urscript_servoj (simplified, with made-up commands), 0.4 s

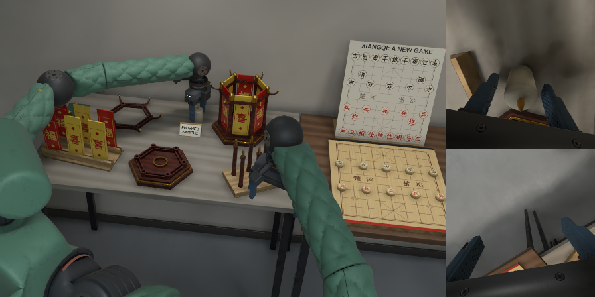R joints 151 79 -121 127 -64 106 -131, 499 -434 300, 0 0 -100, 0 100 0, 110. L joints 94 20 -98 57 96 -86 -53, 1021 122 41, 0 0 -100, 100 0 0, 60. Torso joints 460. Base. Camera -432 -790 1256, 68 37 -63, 51 -86 4
right: servoj([2.6307, 1.3781, -2.1121, 2.2247, -1.1216, 1.8573, -2.2843])
right: rq_move(0)
left: servoj([1.6405, 0.3491, -1.7024, 0.9960, 1.6816, -1.5079, -0.9323])
left: rq_move(115)
set_torso([0.460])
set_base([0.000, 0.000, 0.0000])

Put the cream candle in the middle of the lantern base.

left: servoj([1.6399, 0.3476, -1.7020, 0.9930, 1.6811, -1.5091, -0.9335])
left: rq_move(185)
set_base([0.000, 0.000, 0.0004])
